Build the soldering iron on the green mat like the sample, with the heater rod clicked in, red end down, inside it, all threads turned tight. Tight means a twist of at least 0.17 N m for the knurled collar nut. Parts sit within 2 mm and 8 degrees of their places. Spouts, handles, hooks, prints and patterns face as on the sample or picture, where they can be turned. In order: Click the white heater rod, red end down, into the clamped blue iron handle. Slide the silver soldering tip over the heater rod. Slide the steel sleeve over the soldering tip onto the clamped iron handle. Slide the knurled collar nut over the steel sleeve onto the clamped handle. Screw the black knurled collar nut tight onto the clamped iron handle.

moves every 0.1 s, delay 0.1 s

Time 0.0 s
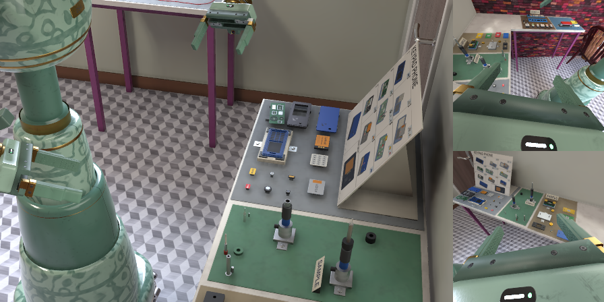C538 R439661437589542515527477406110e329612457 L494663560465541416411513544110e448628635

hold
B501499502
B504498506
B508496513
B512494519
B516491526
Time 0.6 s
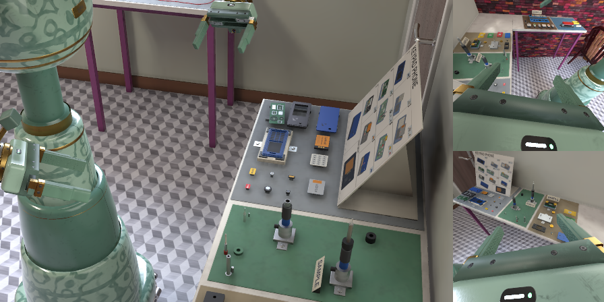C538 R444661437589542518529477407110e332612455 L495663562467541415410513541110e448628634

B520490531
B524488537
B526487541
B529485546
B531485549
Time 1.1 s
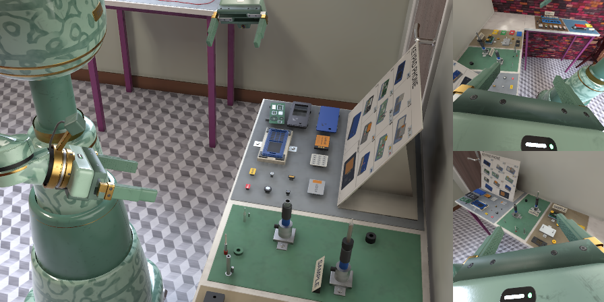C538 R470661438586542529541477412110e355612441 L505663568478541412405513529110e448628634

B534484552
B535483554
B536483556
B535483556
B535483556
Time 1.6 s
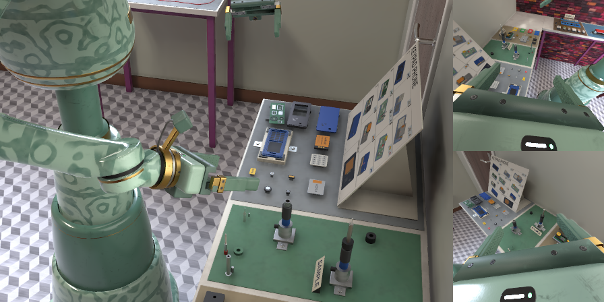C538 R505661444579542544556477421110e394612426 L516663578494541409402513512110e448628633

B535483555
B534484552
B533484551
B530485547
B527486543
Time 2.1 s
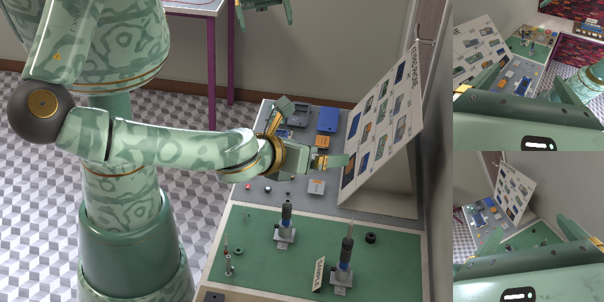C538 R543661458569542559571477434110e437612418 L526663592513541410401513492110e449628632

L498499500 B524488539
R498499500 B521489533
B518491527
B514493522
B509495515
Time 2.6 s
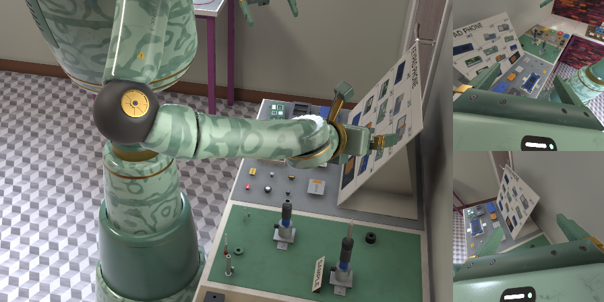C538 R567661473559542568580477445110e467612418 L532664603526541413403513478110e449628631

B505497509
hold
hold
hold
hold
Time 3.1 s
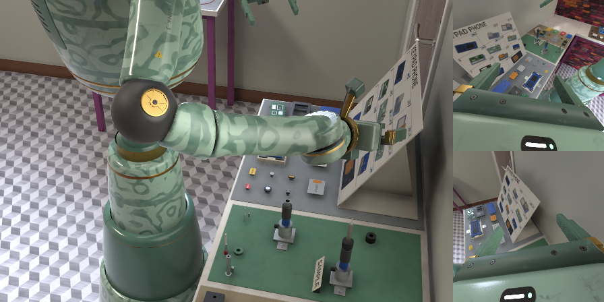C538 R570661475558542570581477446110e473612419 L532663604528541413404513476110e449628631

hold
hold
R497502500498499499500
R493507501495497497500
R489513502491494495500
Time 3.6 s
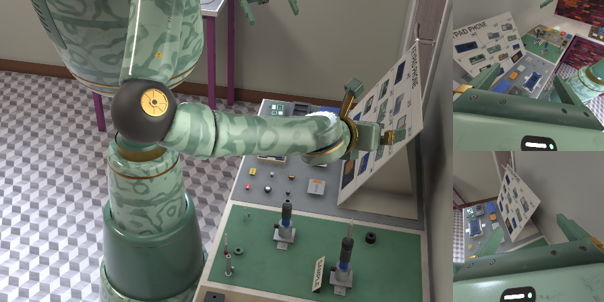C538 R570662475558543569582475448110e473612419 L532663604528541413404513476110e449628631

R484518502486491493500
R479524502482488491500
R474529501478485489500e487504506
R468533501474481487500e484505508
R464535501472478486500e482503507
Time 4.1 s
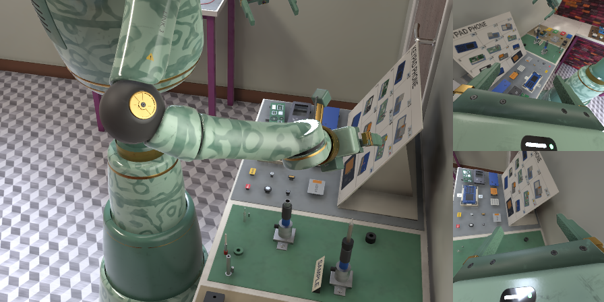C538 R561672476552553567584452473110e469614421 L532663604528541413404513476110e449628631

R460537501470474485500e481503508
R457538500468469484500e480503509
R454538498466465483500e478502511
R452537497465462483500e476501512
R452533496465459484500e476501513
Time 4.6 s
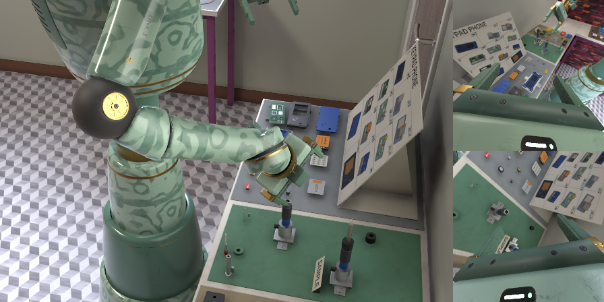C538 R536694476538576552554436554110e458616426 L532663604528541413404513476110e449628631

R453531495464455484500e475501515
R454527494465453485500e474499517
R457521494465451486500e474498518
R460516493465450488500e474497518
R465511493466450489500e475497519
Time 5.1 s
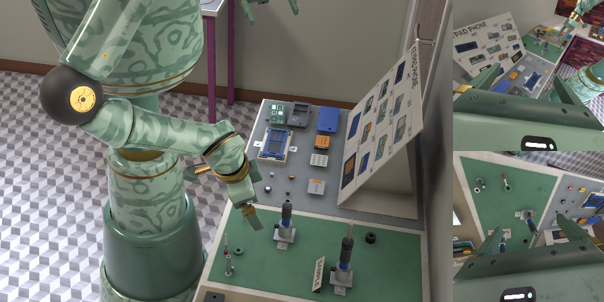C538 R512708474529592525469484594110e444615434 L532663604528541413404513476110e449628631

R469507494466449492500e476496520
R473503494466450494500e478496521
R477499495467452496500e479496520
R482495496468454498500e481496520
R485492497468456499500e483495520
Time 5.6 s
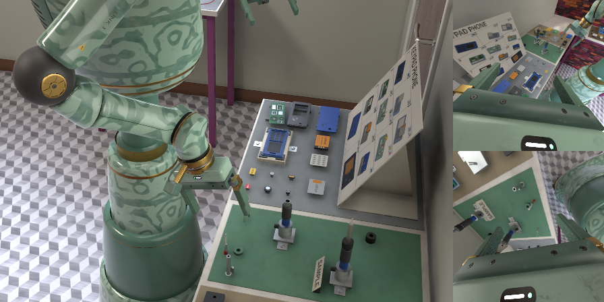C538 R497710471532595495408532524110e432613444 L532664604528541413404513476110e449628631

R489489499470460500500e485495519
R492487500471463501500e486495518
R496486501473468501500e488496516
R498485503475471501500e490496515
R500485504478476501500e491496514
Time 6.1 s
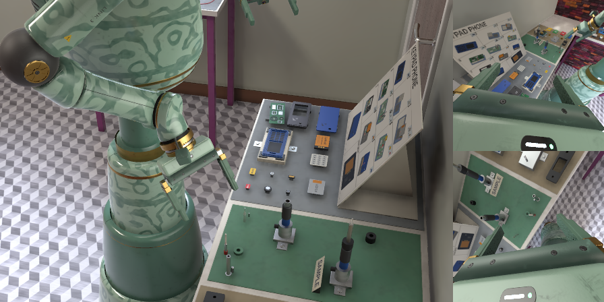C538 R493703471543586472420523444110e424610453 L532663604528541413404513476110e449628631

R501486503482480501500e492496511
R501488503485484501500e494497509
R501491503489489500500e495497507
R501493502493493500500e497498505
R501497500496496500500
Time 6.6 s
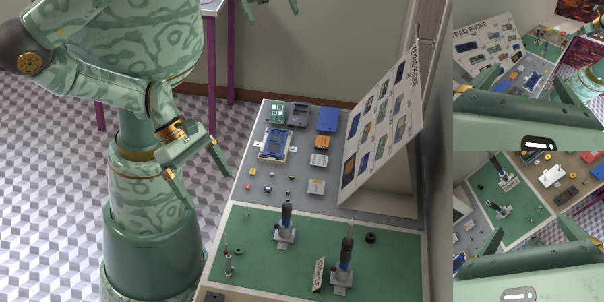C538 R493697473552578464440503420110e420608459 L532663604528541413404513476110e449628631

R500499500
hold
hold
R501504499500499500460
R502511498500497501460
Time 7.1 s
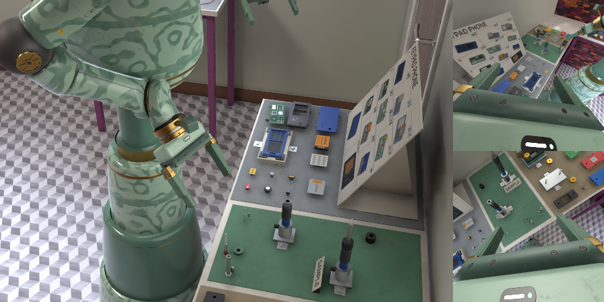C538 R493696473553577464443500418110e420608459 L532663604528541413404513476110e449628631

R503521497501494501460
R504530495501492502460
R505536494501490502479
R505538495501490503500
R504533496501491503500
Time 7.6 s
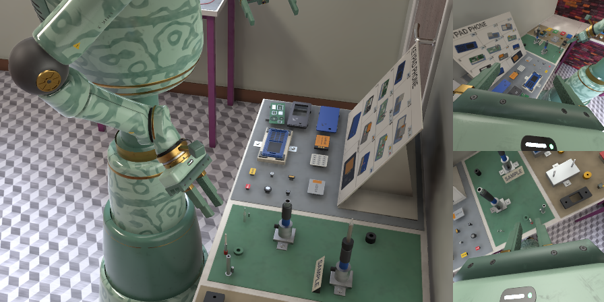C538 R495711471556578472455499411027e427614454 L532663604528541413404513476110e449628631

R503526497501493502500
R501517497501495501500
R500510498501497501500
R500505500
hold
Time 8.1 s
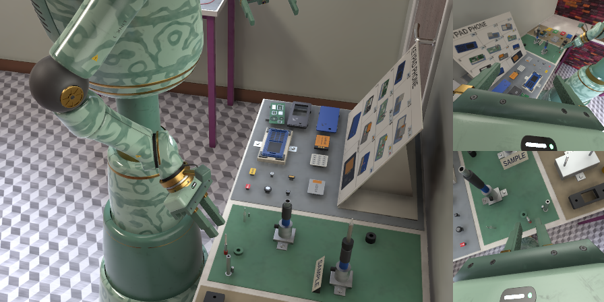C538 R496722469556580479465500407027e435620450 L532663604528541413404513476110e449628631

hold
hold
R502502499
R504506498
R507509497
R508511497
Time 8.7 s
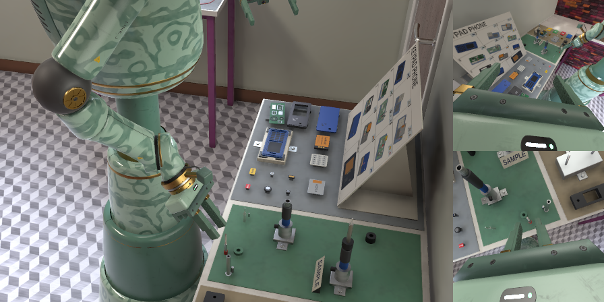C538 R497723470556580479464500407027e436621450 L532663604528541413404513476110e449628631

R507509498
R505507498
R503505498
R502503499
hold
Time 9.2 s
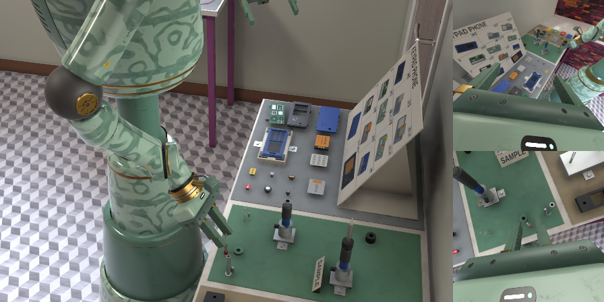C538 R501727468556580479465500406027e440625451 L532663604528541413404513476110e449628631

hold
R499500500500500500472
hold
hold
R500500500
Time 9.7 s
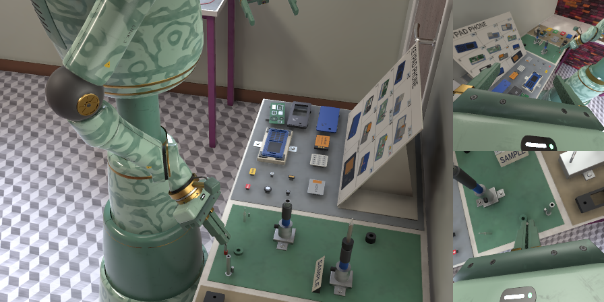C538 R501728468556580479465500406002e440625451 L532663604528541413404513476110e449628631

R500499500
R500494500
R501487500500499500500
R507478503500497500500
R514470508500494500500
R523466514500490500500
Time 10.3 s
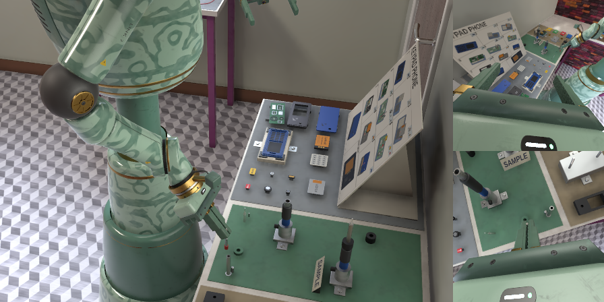C538 R502723469556580480466500406001e439622448 L532663604528541413404513476110e449628631

R531466518500486499500
R533467519500485499500
R532469519500486500500
R527473517500488500500
R520479513500490500500
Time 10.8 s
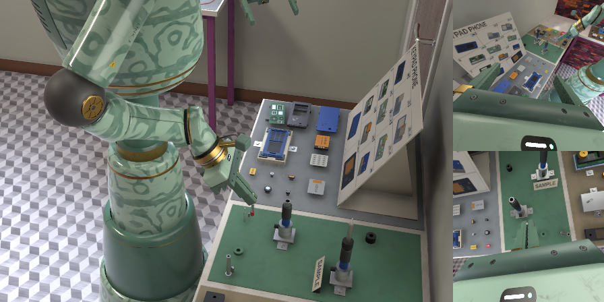C538 R517705477559580493488500401001e445619437 L532663604528541413404513476110e449628631

R514485508500494500500
R509491505500496500500
R504496502
hold
hold
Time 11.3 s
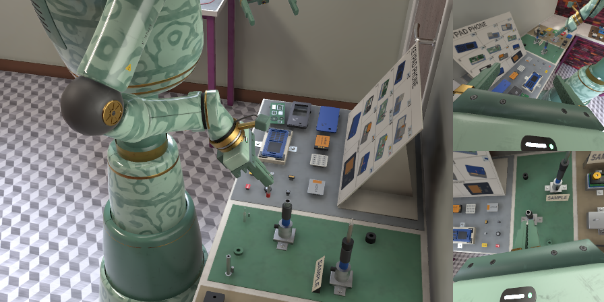C538 R523698482559580499500499400001e452619432 L532663604528541413404513476110e449628631

R500500500
R501500500
R506500500
R511501499
R517502499
R520503499
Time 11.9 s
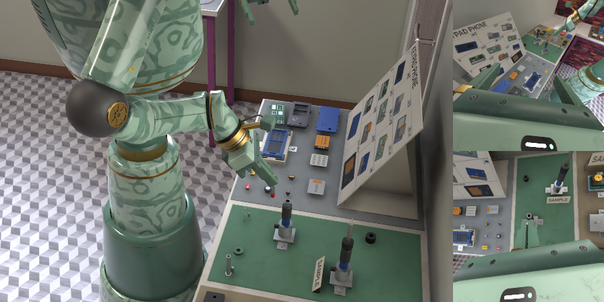C538 R526699482560580499499500400001e453620432 L532663604528541413404513476110e449628631

R518504500
R513504500
R507505500
R503506500
R500505500
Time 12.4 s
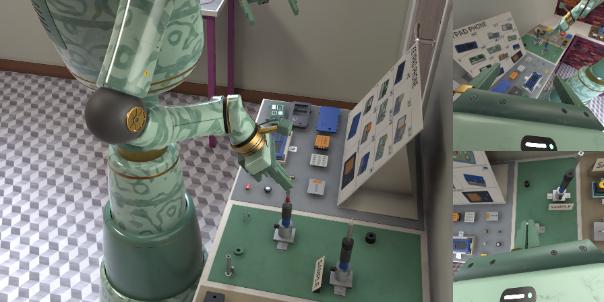C538 R534701481559580499499499400001e460623433 L532663604528541413404513476110e449628631

R499504500
R500503500
hold
hold
R500502500
R500505500
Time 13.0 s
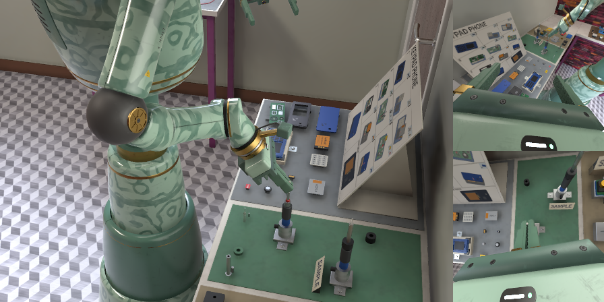C538 R534703482559580499500499400001e460624433 L532663604528541413404513476110e449628631

R500508500501500501500
R500510500501500502500
R499513500500500504500
R499517500
R499518499501500505500
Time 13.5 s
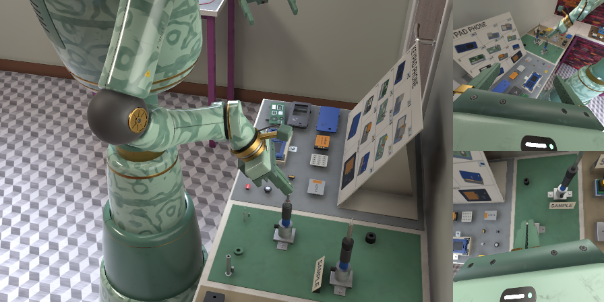C538 R534704482559581499500499400001e461625434 L531663605528541413404513476110e449628631

hold
hold
hold
R499511499501500502500
R499505499501500501500
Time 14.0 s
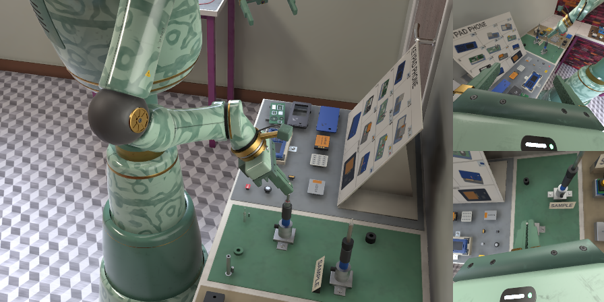C538 R534704482559581499499499400001e461625434 L531663605528541413404513476110e449628631

R500501500500500501500
R500498500500500500500
R500497500
hold
hold
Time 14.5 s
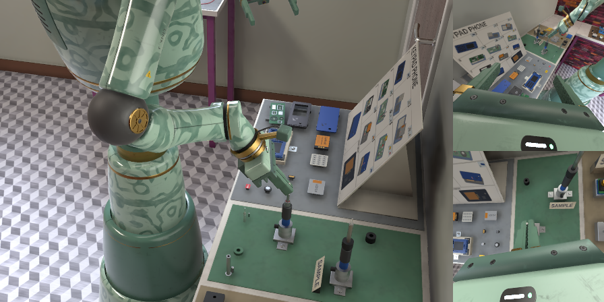C538 R534704481560580500499500400001e460624434 L532663604528541413404513476110e449628631

hold
R500497500500500499526
hold
hold
hold
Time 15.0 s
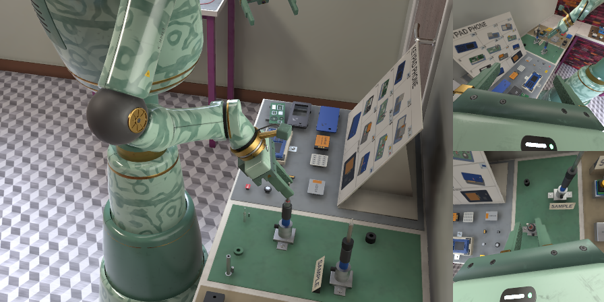C538 R534703482560580500499500400027e460624433 L532663604528541413404513476110e449628631

R496500500
R491499500
R483501501
R473504503500499500500
R469513508500498500500
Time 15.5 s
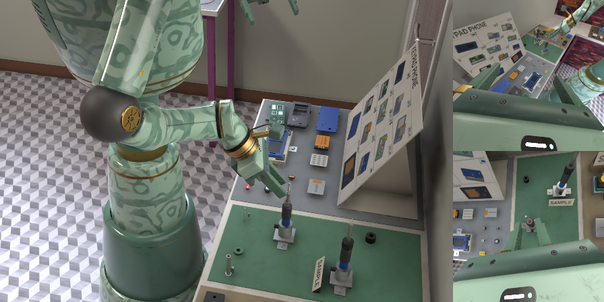C538 R529704482560580500500500400027e458623433 L532663604528541413404513476110e449628631

R470525512500496500500
R473533516500495500500
R474537518500494501500
R477534516500495501500
R480527513500496500500
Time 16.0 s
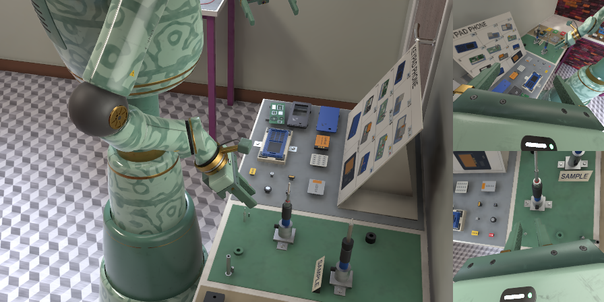C538 R514719489560580505508500400027e451626441 L532663604528541413404513476110e449628631

R485520510500497500500
R490513506
R495507503500499501500
hold
hold
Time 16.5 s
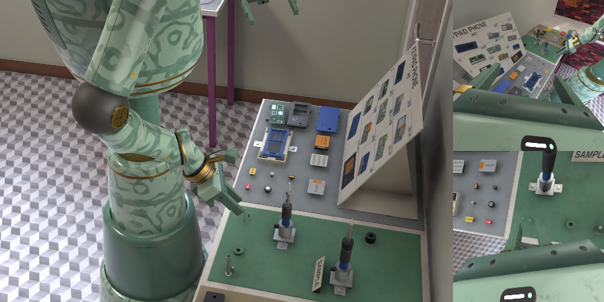C538 R508727493559580507512500401027e451629447 L532663604528541413404513476110e449628631

hold
R502503500
R505507500
R508510500
R509511500
R508509501
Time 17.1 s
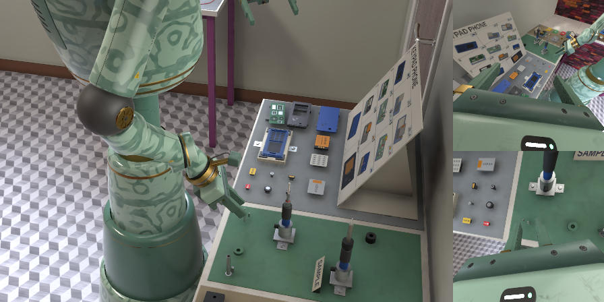C538 R510729493559580507512500401027e453631448 L532663604528541413404513476110e449628631

R505507501
R503505500
R502503500
hold
hold
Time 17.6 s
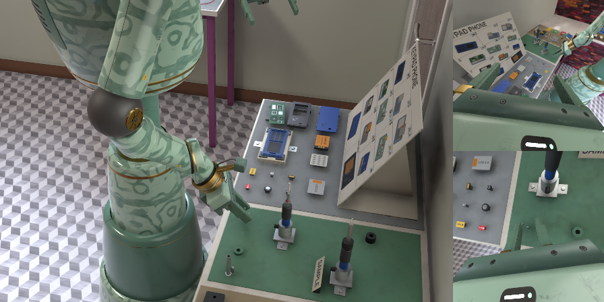C538 R513733494559580507512500401027e456633451 L532663604528541413404513476110e449628631

R500500499500500500472
hold
hold
hold
R500499500
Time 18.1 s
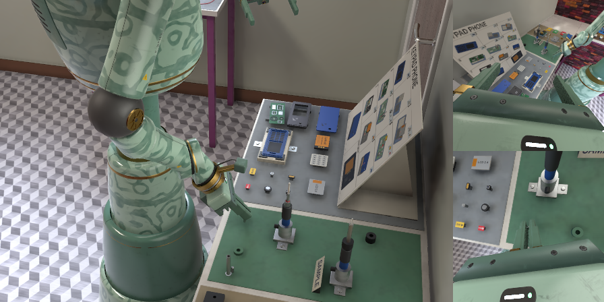C538 R513733493559580507512500401005e456633451 L532663604528541413404513476110e449628631

R500494500
R500486500
R503475498500501500500
R508464496500502499500
R513457493500503499500
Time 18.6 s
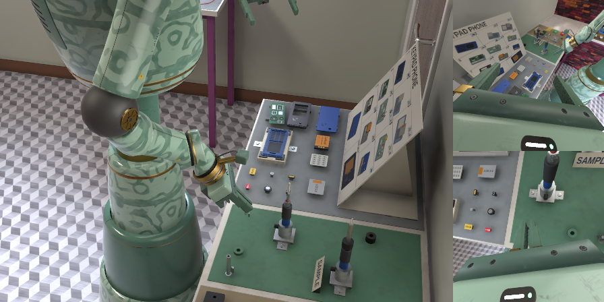C538 R514725493559581506511500401005e454631447 L532663604528541413404513476110e449628631

R518453490500504500500e493484481
R520451489500505500500e495485482
R520452489500505499500
R521456489500505499500
R523461488500504500500
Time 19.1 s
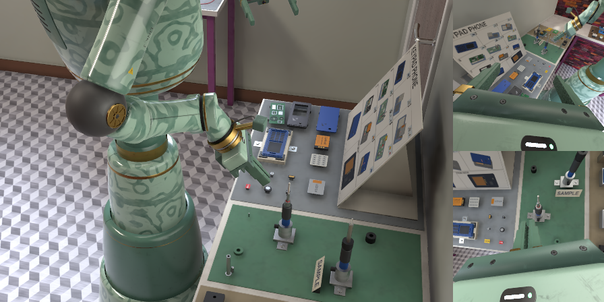C538 R523701488559580502503500400005e452623437 L532663604528541413404513476110e449628631

R525474487500503500500
R525488486
R520496489
R512499494
R506500497
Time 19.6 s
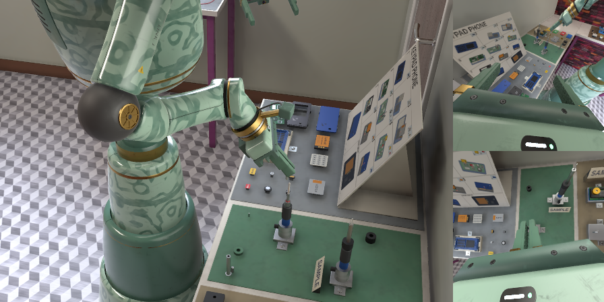C538 R535692482559581500500500400005e458621431 L532663604528541413404513476110e449628631

hold
hold
hold
R499502500
R499505500
R500505500
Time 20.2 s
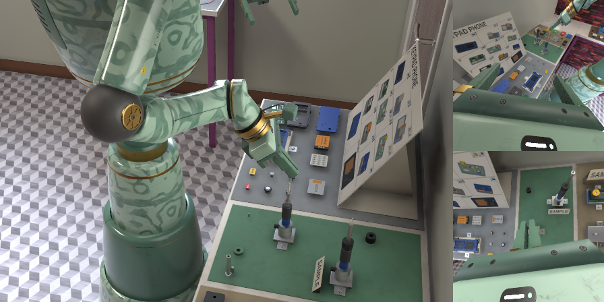C538 R536692481559580500500500400005e459621430 L532663604528541413404513476110e449628631

R500504500
R500503500
R500502500
R501501500
hold
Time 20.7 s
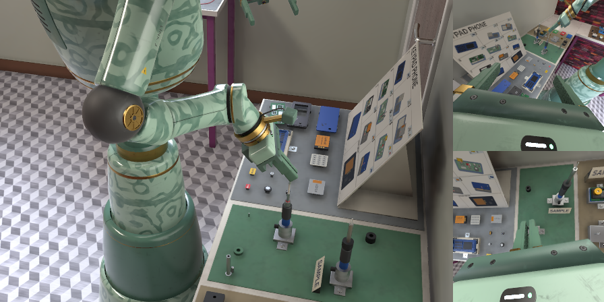C538 R536694481559580500500500400005e459622431 L532663604528541413404513476110e449628631

R500500501
R499500501
R498500501
R497500500
R498500499
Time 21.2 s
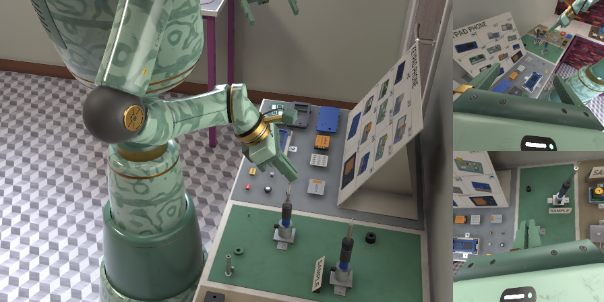C538 R536695482559580500500500400005e459622431 L532663604528541413404513476110e449628631

R499500498
R501500497
R502500498
R502500500
R502500502
